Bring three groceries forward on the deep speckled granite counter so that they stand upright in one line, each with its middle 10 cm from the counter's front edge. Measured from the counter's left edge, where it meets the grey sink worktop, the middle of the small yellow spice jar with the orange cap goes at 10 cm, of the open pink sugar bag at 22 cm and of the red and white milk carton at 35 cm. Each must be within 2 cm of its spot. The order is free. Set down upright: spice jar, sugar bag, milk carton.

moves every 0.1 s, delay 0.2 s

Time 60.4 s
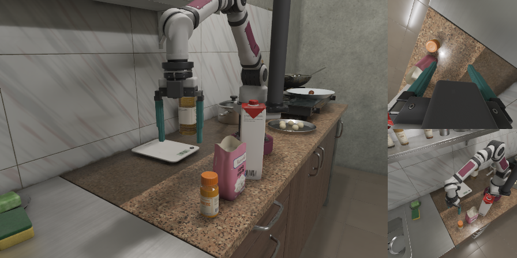C516 R491550395501600499402501518080

hold
hold
hold
hold
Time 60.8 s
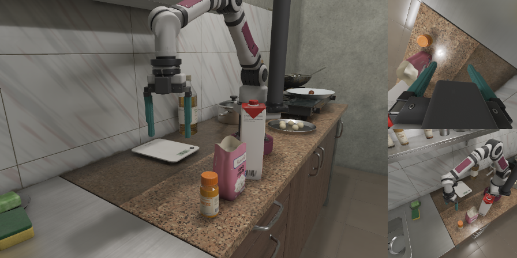C516 R488549398500600500402500518080

hold
hold
hold
hold
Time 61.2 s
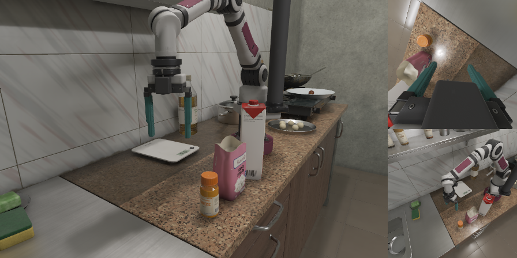C516 R488549398500600500402500518080

hold
hold
hold
hold
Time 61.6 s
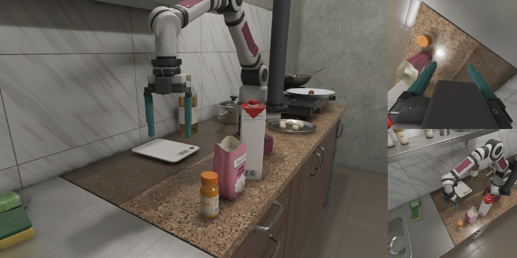C516 R488549398500600500402500518080

done
